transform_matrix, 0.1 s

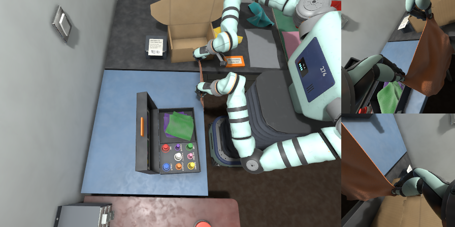R 440 -232 122, -7 -33 -94, 100 -5 -5, 0, tips 13 36 105, 18 42 106, 4 38 105. L 440 -28 123, -1 1 -100, -90 45 1, 0, tips 12 -35 106, 19 -42 106, 6 -40 105. Base. Camera 601 379 870, -2 -39 -92, -100 1 2
right matrix: 0.031 0.997 -0.067 0.440 0.942 -0.051 -0.331 -0.232 -0.334 -0.053 -0.941 0.122; gripper: 0.000; thumb: 0.013 0.036 0.105; index: 0.018 0.042 0.106; middle: 0.004 0.038 0.105
left matrix: -0.445 -0.895 -0.006 0.440 -0.896 0.445 0.005 -0.028 -0.002 0.008 -1.000 0.123; gripper: 0.000; thumb: 0.012 -0.035 0.106; index: 0.019 -0.042 0.106; middle: 0.006 -0.040 0.105
base: 0.000 0.000 0.000

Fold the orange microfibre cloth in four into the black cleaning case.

right matrix: 0.043 0.999 -0.033 0.456 0.942 -0.051 -0.331 -0.233 -0.333 -0.017 -0.943 0.110; thumb: 0.016 0.063 0.093; index: 0.016 0.023 0.096; middle: 0.004 0.031 0.101
left matrix: -0.446 -0.895 -0.003 0.455 -0.895 0.446 0.003 -0.027 -0.002 0.004 -1.000 0.111; thumb: 0.016 -0.064 0.092; index: 0.015 -0.023 0.096; middle: 0.004 -0.033 0.101
